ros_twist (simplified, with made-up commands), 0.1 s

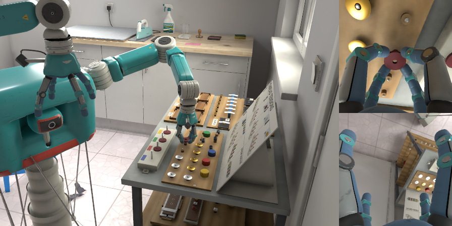R 438 -88 1156, 0 0 -100, 0 100 0, 126, tips 0 -73 123, 72 0 123, 0 72 123, -72 0 123. L 415 419 836, -1 0 -100, -7 -100 0, 26, tips 0 19 123, 21 0 123, 0 -20 123, -19 0 123. Base. Camera 1072 -431 1450, -60 68 -42, 75 67 2

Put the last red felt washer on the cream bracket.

right_twist: {linear: {x: 0.000, y: 0.000, z: 0.000}, angular: {x: 0.00, y: 0.00, z: 0.00}}
right_gripper: {position: 0.126}
right_thumb: {thumb_x: 0.000, thumb_y: 0.000, thumb_z: 0.000}
right_index: {index_x: 0.000, index_y: 0.000, index_z: 0.000}
right_middle: {middle_x: 0.000, middle_y: 0.000, middle_z: 0.000}
right_ring: {ring_x: 0.000, ring_y: 0.000, ring_z: 0.000}
left_twist: {linear: {x: 0.000, y: -0.034, z: 0.140}, angular: {x: 0.00, y: 0.00, z: 0.00}}
left_gripper: {position: 0.011}
left_thumb: {thumb_x: 0.000, thumb_y: 0.000, thumb_z: 0.000}
left_index: {index_x: 0.000, index_y: 0.000, index_z: 0.000}
left_middle: {middle_x: 0.000, middle_y: 0.000, middle_z: 0.000}
left_ring: {ring_x: -0.011, ring_y: 0.000, ring_z: 0.002}
cmd_vel: {linear: {x: 0.000, y: 0.000}, angular: {z: 0.00}}
